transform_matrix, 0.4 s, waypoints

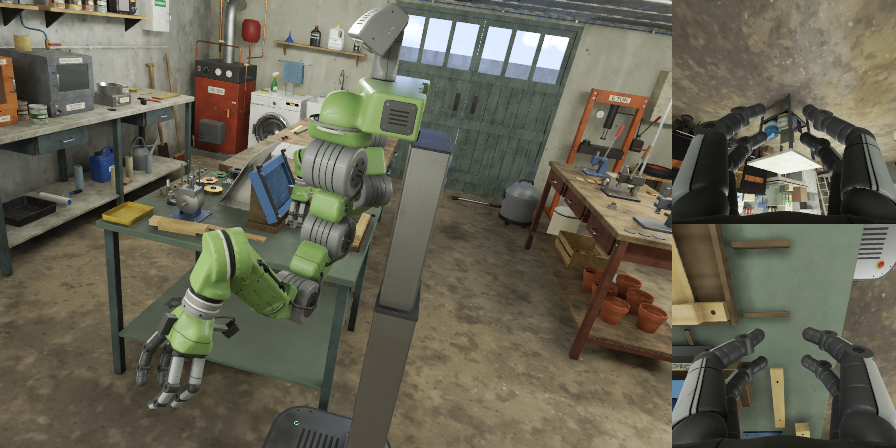R 309 -457 133, 1 0 -100, 0 100 0, 42, tips 18 -29 147, 18 29 147, -18 29 147, -18 -29 146. L 240 618 260, 27 33 -90, -76 65 1, 40, tips 19 28 146, 18 -28 146, -18 -28 146, -18 28 146. Base. Camera -85 1128 833, 14 -91 -39, -97 -21 14
right matrix: -1.000 0.000 0.005 0.309 0.000 1.000 0.000 -0.457 -0.005 0.000 -1.000 0.133; gripper: 0.042; thumb: 0.018 -0.029 0.147; index: 0.018 0.029 0.147; middle: -0.018 0.029 0.147; ring: -0.018 -0.029 0.146
left matrix: -0.586 -0.764 0.271 0.240 -0.688 0.645 0.332 0.618 -0.429 0.008 -0.903 0.260; gripper: 0.040; thumb: 0.019 0.028 0.146; index: 0.018 -0.028 0.146; middle: -0.018 -0.028 0.146; ring: -0.018 0.028 0.146
base: 0.000 0.000 0.000

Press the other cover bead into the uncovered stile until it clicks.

right matrix: -1.000 0.000 0.003 0.311 0.000 1.000 -0.001 -0.456 -0.003 -0.001 -1.000 0.132; ring: -0.018 -0.029 0.147
left matrix: -0.586 -0.764 0.271 0.243 -0.688 0.645 0.331 0.619 -0.428 0.008 -0.904 0.258; index: 0.018 -0.027 0.147; middle: -0.018 -0.027 0.147
base: 0.091 -0.004 0.000
